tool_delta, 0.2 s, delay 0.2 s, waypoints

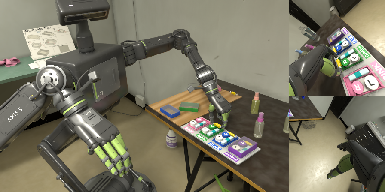R -119 371 428, 0 100 0, 85 0 -53, 96, tips 15 -12 123, 21 106 124, 4 106 125, -13 107 122, -28 104 102. L 280 582 849, 0 100 0, -53 0 85, 27, tips 15 -17 124, 15 -75 125, 6 -44 67, -10 -42 59, -21 -41 53. Base. Camera 620, -4 44 90, 100 8 0

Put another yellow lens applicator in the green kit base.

R500500500 L500501499500500500486t500494499i501506499m500500500r500500500l500500500 B500500500
